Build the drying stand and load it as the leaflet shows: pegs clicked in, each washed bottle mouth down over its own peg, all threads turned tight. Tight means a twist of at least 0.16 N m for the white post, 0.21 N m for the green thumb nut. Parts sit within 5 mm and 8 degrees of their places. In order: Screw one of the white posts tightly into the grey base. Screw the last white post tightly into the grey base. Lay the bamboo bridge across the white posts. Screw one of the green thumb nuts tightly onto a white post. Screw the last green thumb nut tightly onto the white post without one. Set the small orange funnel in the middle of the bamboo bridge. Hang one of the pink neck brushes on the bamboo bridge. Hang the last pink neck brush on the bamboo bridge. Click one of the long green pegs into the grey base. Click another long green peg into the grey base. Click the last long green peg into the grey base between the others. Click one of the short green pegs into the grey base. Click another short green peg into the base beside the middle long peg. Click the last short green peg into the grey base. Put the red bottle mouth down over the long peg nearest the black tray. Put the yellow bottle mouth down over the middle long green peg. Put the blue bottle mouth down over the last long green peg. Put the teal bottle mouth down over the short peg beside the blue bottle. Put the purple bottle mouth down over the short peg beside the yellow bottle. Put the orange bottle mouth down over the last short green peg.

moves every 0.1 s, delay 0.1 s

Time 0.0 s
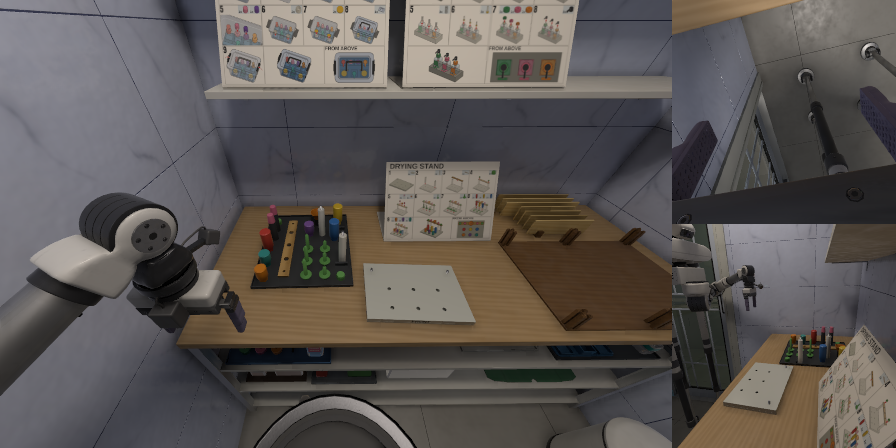C541 R445601297500600499600500500110e415571217

hold
B504499500
B515495500
B530490500
B543485500
B551482500
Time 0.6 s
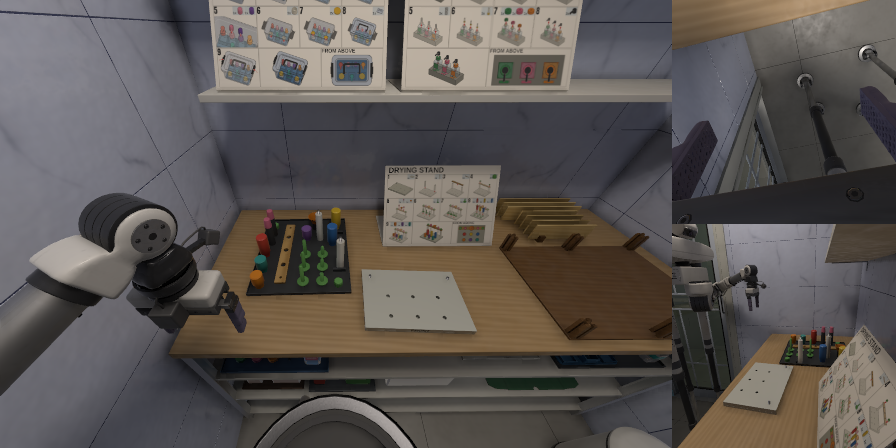C541 R445601297500600499600500500110e415571217

B554481500
B552482499
B546485499
B536488500
B523492500
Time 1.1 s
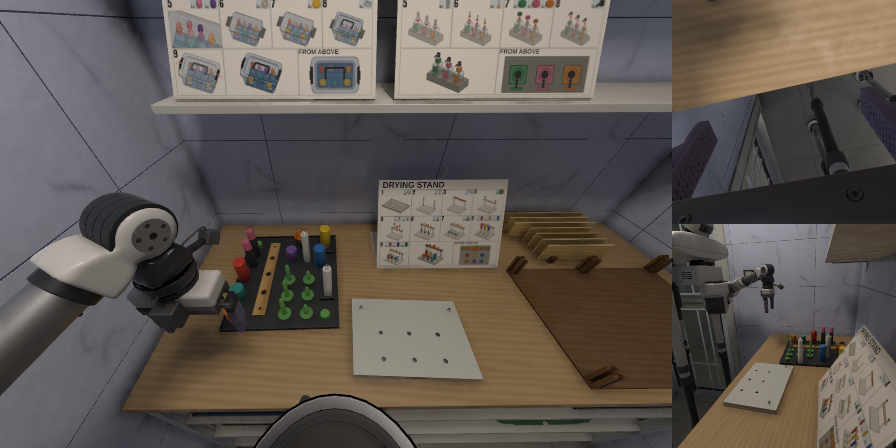C541 R445601297500600499600500500110e415571216

hold
hold
hold
hold
hold
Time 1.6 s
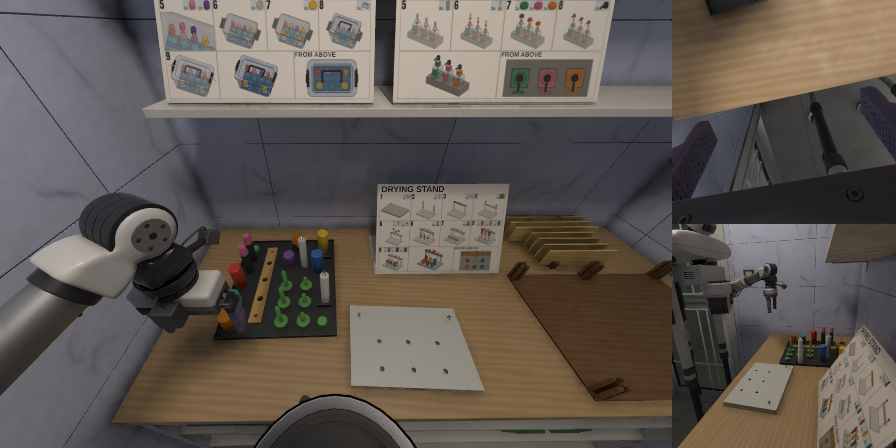C541 R445601297500600499600500500110e415571217

hold
hold
R505502507500496500492e501485502
R511505515500491500477e501474508
R516508523500486500500e499473521
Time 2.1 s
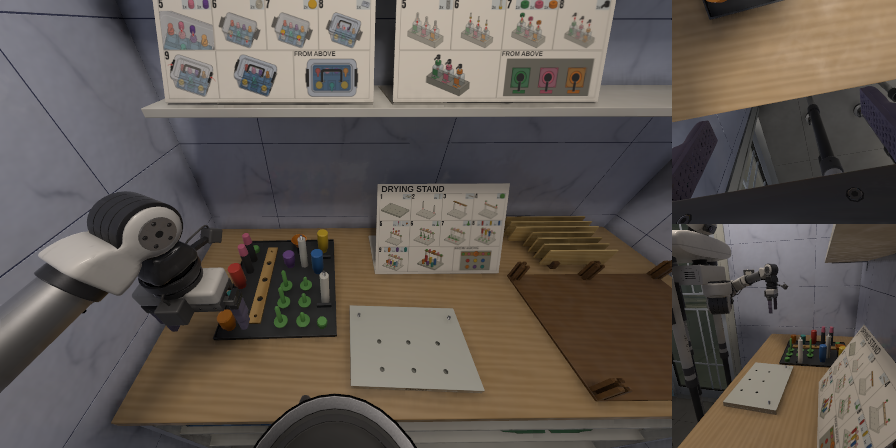C541 R447602300500600499600500507110e415565219

R520510530500482500462
R522511534501480500500
R523512536501479500467
R522512539501479500500
R520511542501480500489
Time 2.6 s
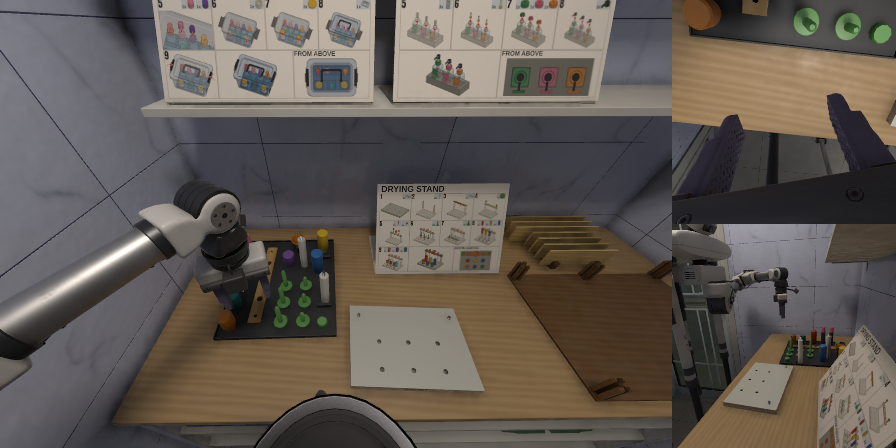C541 R458609318500600499590501543060e414555241

R518511546501480500500
R516511549501480500496
R514511552501480500500
R512510553501481499500
R510510553501482499500
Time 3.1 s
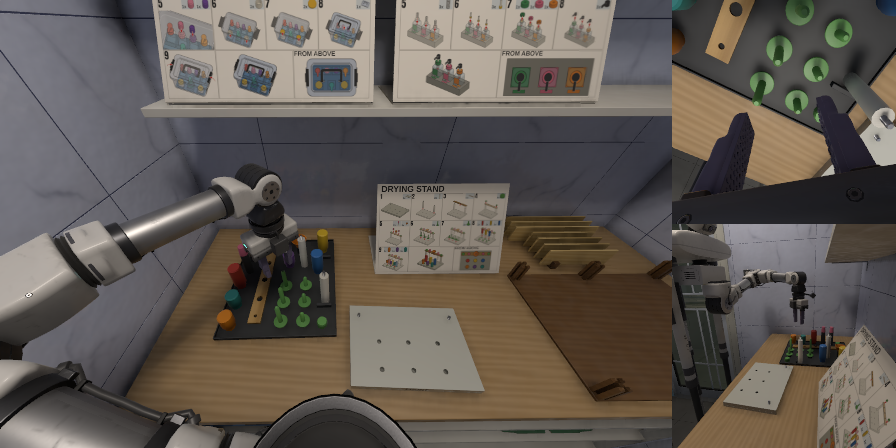C541 R467615345500600499568501573049e418552270

R509510553501483500500
R508510553501483500500
R507509551501484500500
R506508546501486500500
R505506539501488500500
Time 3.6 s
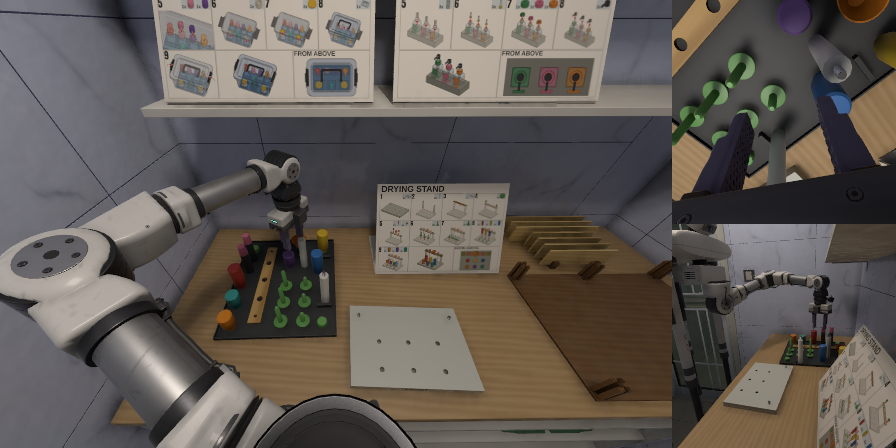C541 R472620372500600499543501590049e428556293

R503505529501491500500
R502503519501494500500
R501502509
R500501503
hold
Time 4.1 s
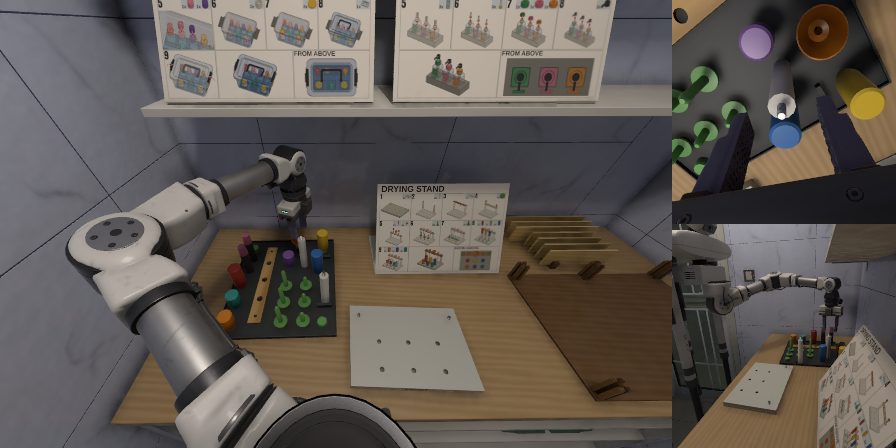C541 R473621381500600500534500594049e433557301

hold
R502506497
R504514495499500500500
R503521497
R501526499
R500527500e499509502
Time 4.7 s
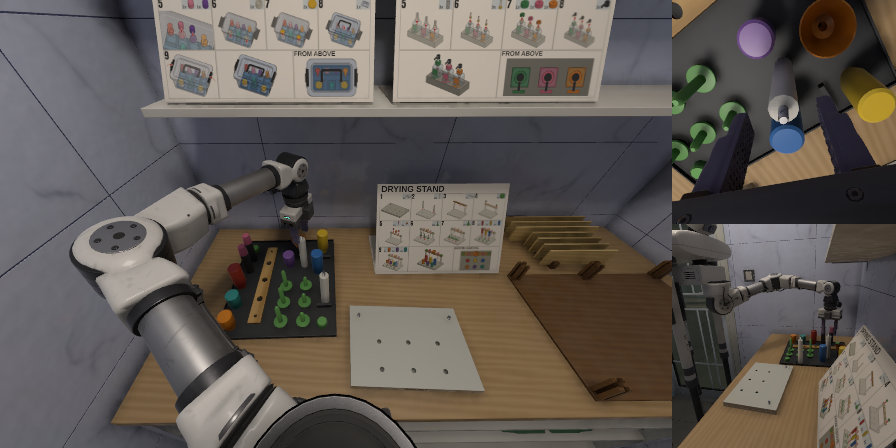C541 R474628380500600499534501594049e432561301

R500525500
R500519500
R500514500
R500507500
hold
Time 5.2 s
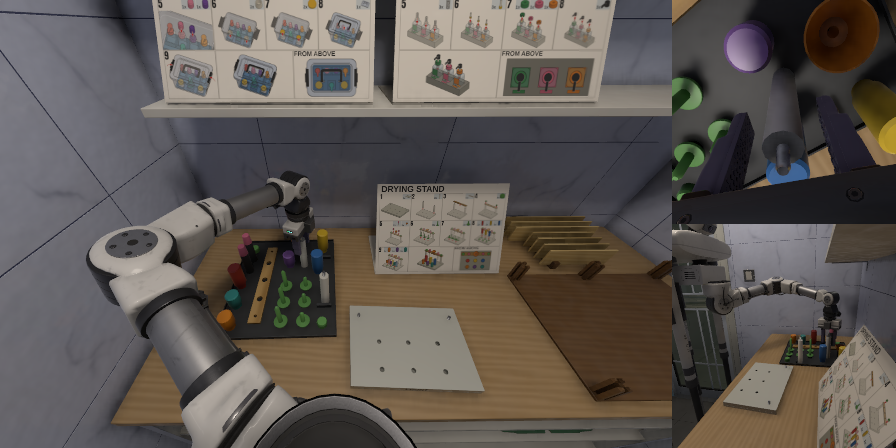C541 R474639380500600499534501594049e432565302

hold
R500499500500500500465
hold
hold
hold
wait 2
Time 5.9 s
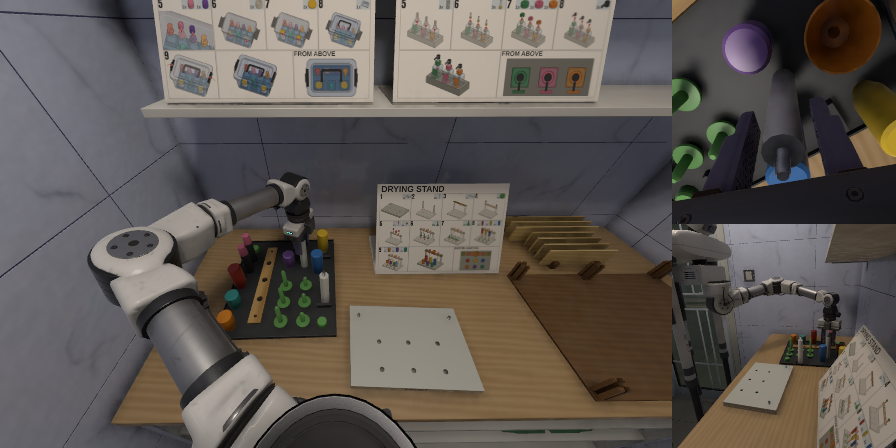C541 R474639380500600499534501594026e432565302

hold
hold
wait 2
R500489500
R501476500500498500500
R504464502500489500500
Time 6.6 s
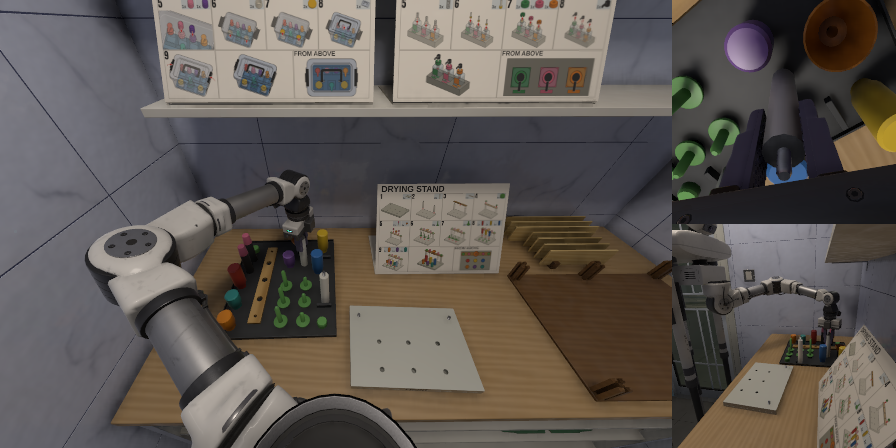C541 R474634380500600499533501594024e432562301

R508459504500479500500
R514471507500469500500
R517488508500462500500
R518499509500459500500
R518503508500458500500
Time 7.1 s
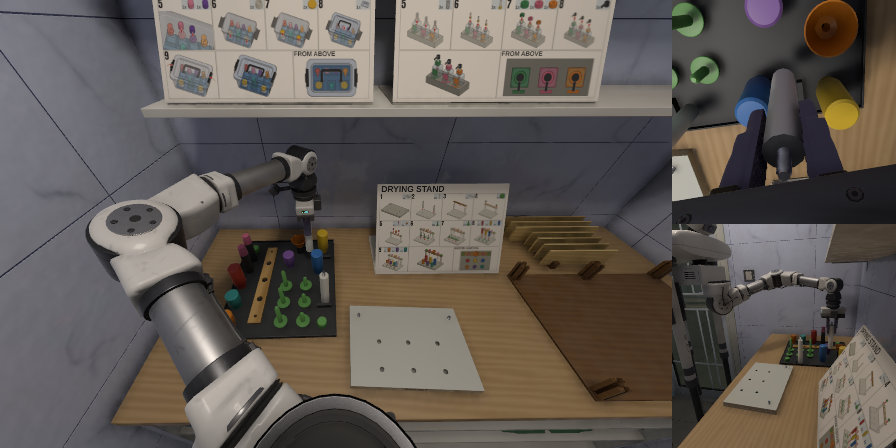C541 R481622384500600499474501597024e438554305

R520504505500458500500
R522503502501458500500
R525502499501458500500e509499508
R528501495500458499500e507502507
R531500491500458499500e509496506
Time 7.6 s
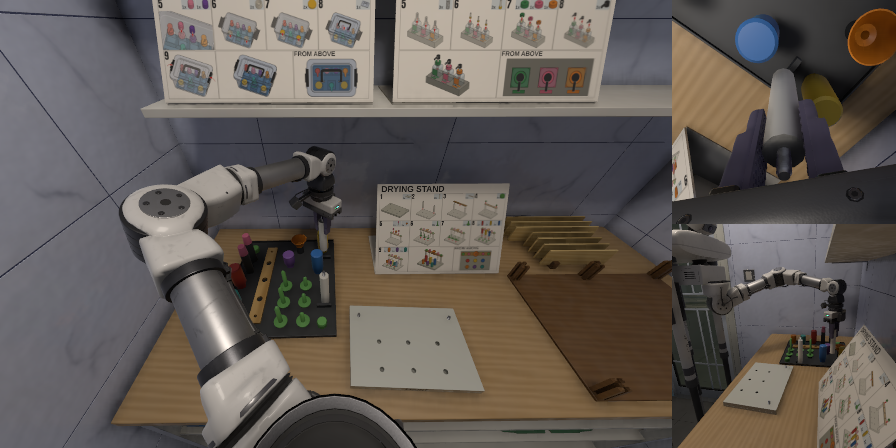C541 R494624384500600499413501549024e444553310

R534498488500458500500e508499506
R537497484500458500500e508500507
R539498481500458500500e508503508
R542497478500458499500e510500508
R545496474500458499500e511503509
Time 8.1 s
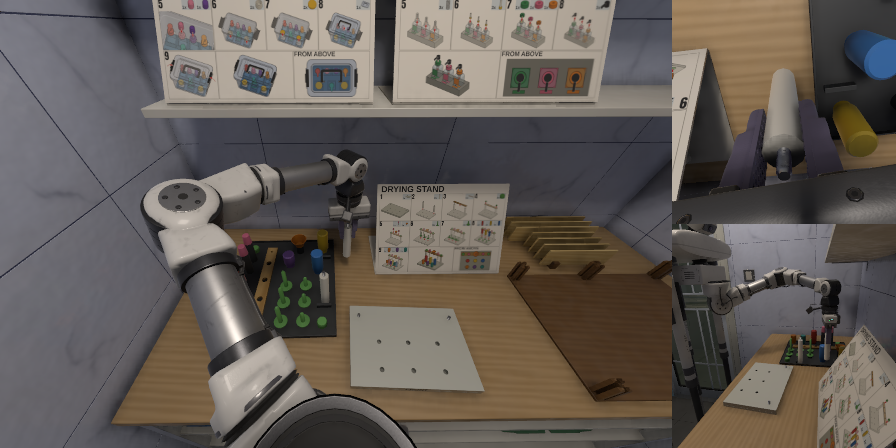C541 R515623375500600499404500472024e449552314

R546495472500460500500e515499510
R546497471499463500500e517501512
R546497471499467499500e519502513
R546499470499470499500e522498512
R546499469500475500500e526492511
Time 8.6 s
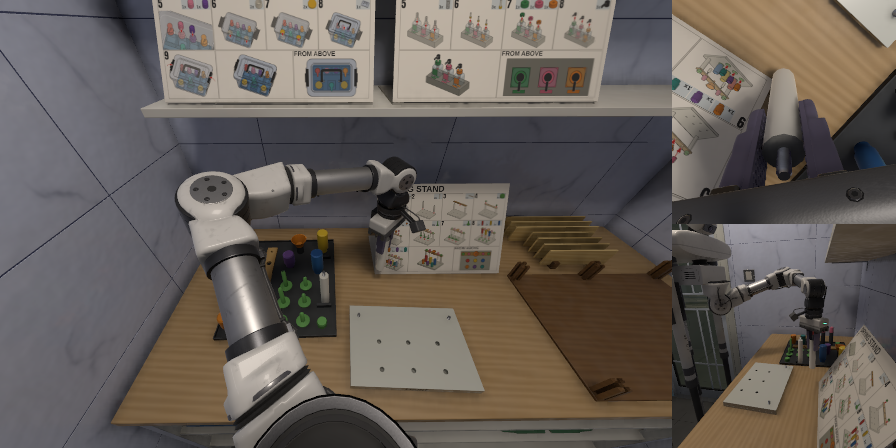C541 R540621359500600499442499419024e459552320

R545500468500481500500
R545502468500487499500
R544504467499492499500
R543505466499496500500
R542505467
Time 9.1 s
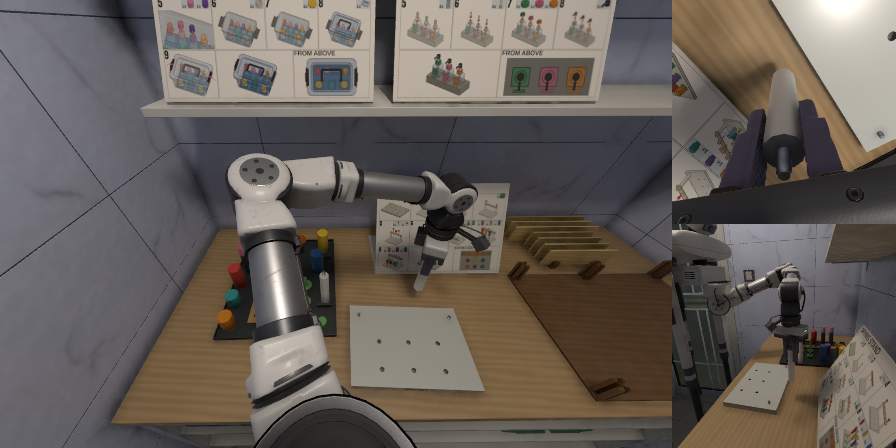C541 R564622341500600499461499408024e476548326

R537506471
R531507476
R521508483
R512509490
R505506496
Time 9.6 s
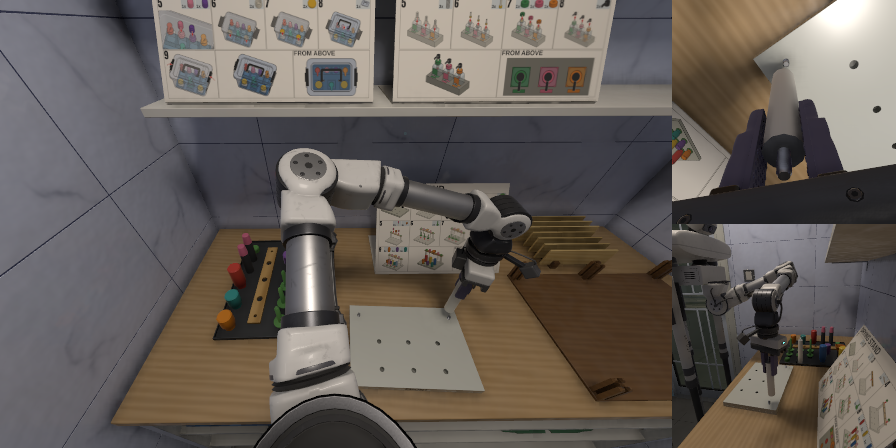C541 R578627329500600499462499408024e490548329

hold
hold
R500500500
R500502499
R500504498
R500505498
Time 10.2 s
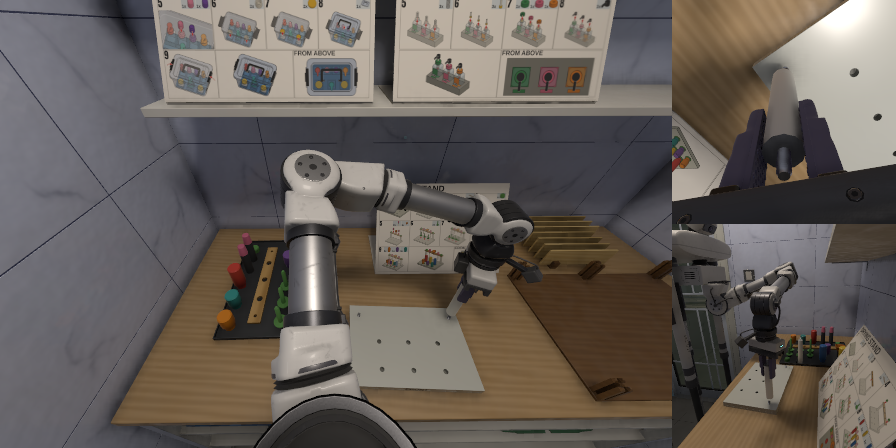C541 R579628329500600499462499408024e490549329

R500505498
R500505499
R500505499
R500505499
R500505500
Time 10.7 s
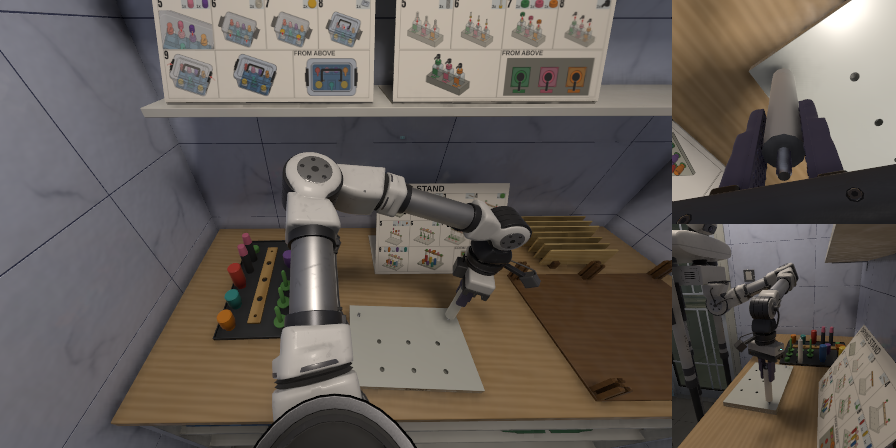C541 R578631328500600499461499408024e491550330

R500504500
R500504500
R500505500
R500505500
R500502500500500501500
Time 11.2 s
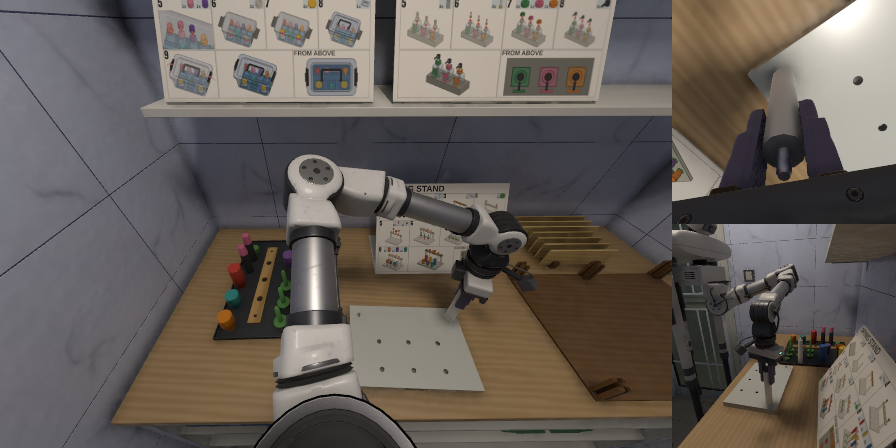C541 R579633328500600499461499408024e491551330

R500499500500500500500
R499499499
hold
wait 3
R499500499500523501500
R499500499500546501500
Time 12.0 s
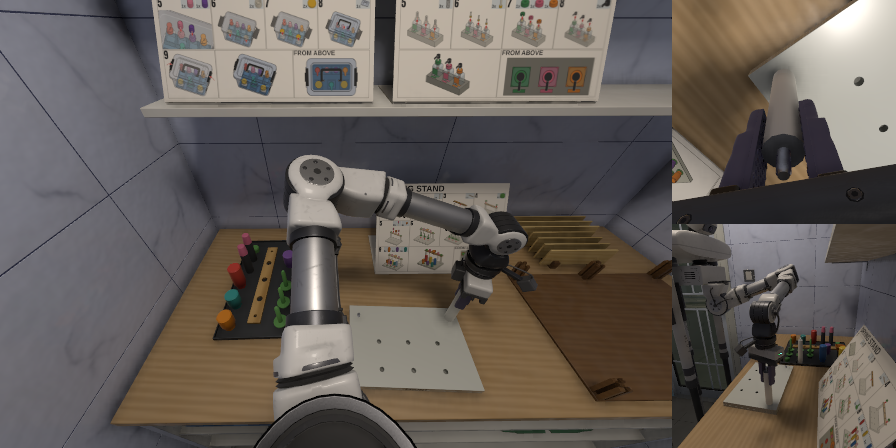C541 R579633328500600499458499409024e491552330

R499500499500554500500
R499500499500555500500
R499500499500556500500
R499500499500556500500
R499500499500556500500
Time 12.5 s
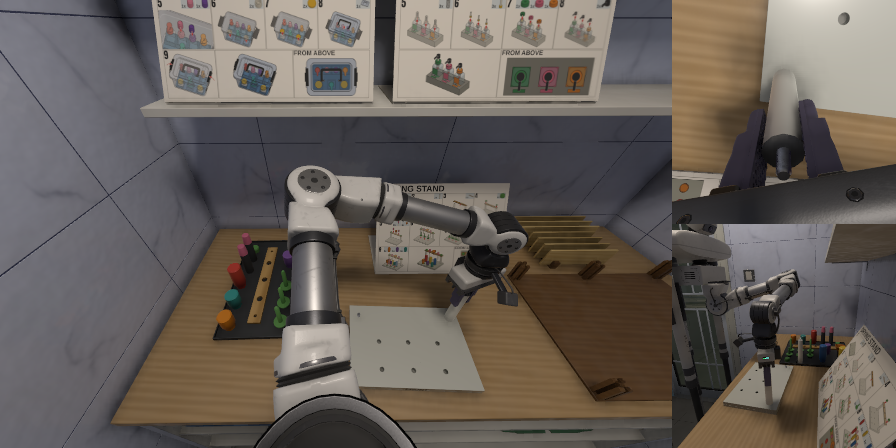C541 R579633328499600499401499488024e490558332

R499500499500555500500
R499500499500555500500
R499500499500556500500
R499500499500556500500
R499500499500556499500
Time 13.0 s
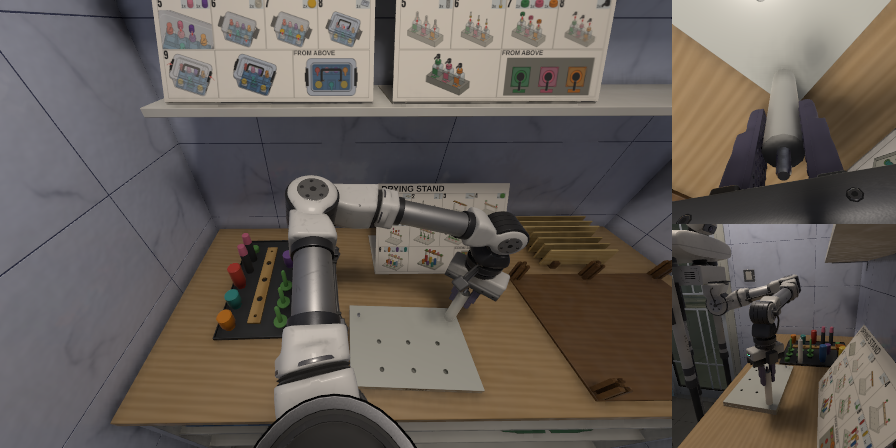C541 R579634328499600499439500580024e490563333

R499500499500556499500
R499500499500555499500e497513502
R499500499500555499500
R499500499500556499500
R499500499499556500500
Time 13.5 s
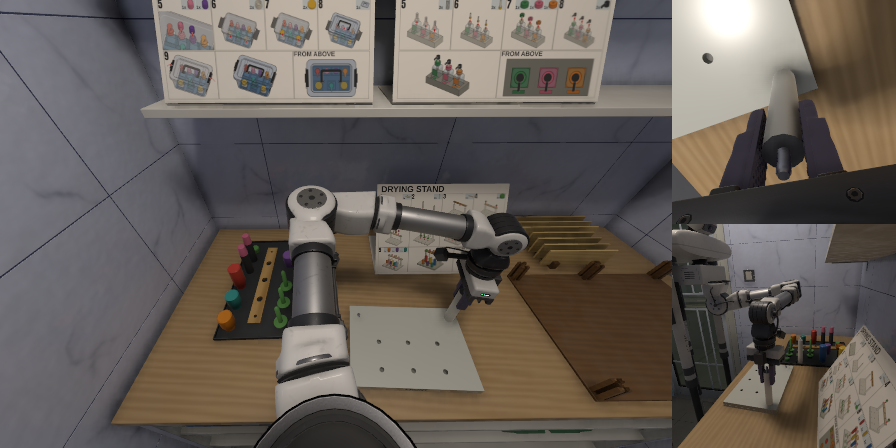C541 R579634328499600500537501593024e489568334

R499500499499555500500
R499500499499555500500
R499500500499556500500
R499500500499556500500
R499500499499555500500
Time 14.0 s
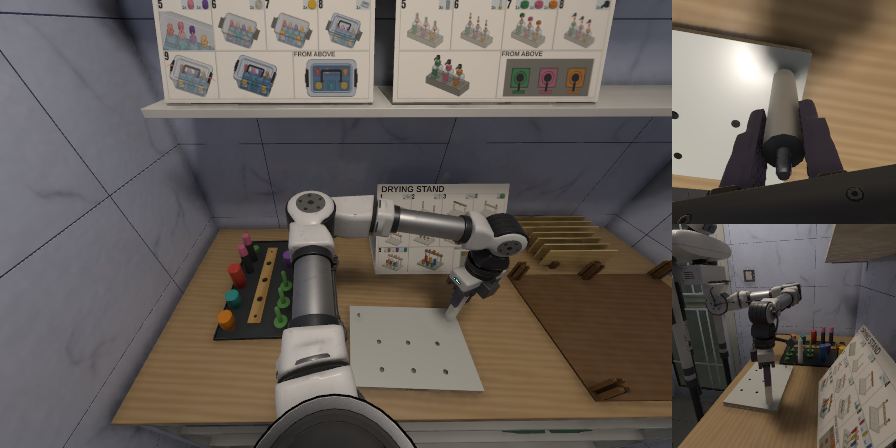C541 R579634328499600500599501514024e489571334

R499500499499555500500
R499500499499555500500
R499500499499555500500e499508500
R499500499499555501500
R499500499499555501500
